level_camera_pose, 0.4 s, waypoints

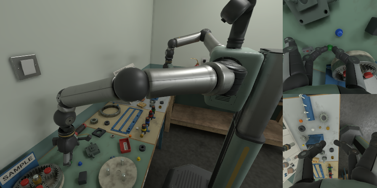R 246 378 1180, 0 100 0, 95 0 -32, 20, tips 0 -20 145, 23 103 129, 0 18 147, -23 102 129. L -312 535 422, -10 99 -4, 27 -1 -96, 9, tips 0 14 145, 23 -95 136, 0 -13 146, -23 -95 135. Base. Camera 553, 1 42 91, 100 -3 0
R561594545500600500595500468020t500500500i500500500m500500500r500500500 L422634355490599496527499404009t500500500i500500500m500500500r500500500 B500500500

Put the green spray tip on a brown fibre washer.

R561594545500600500595500468021m500501500 L430623362491600497526499403000t500498499i500497497m500503498
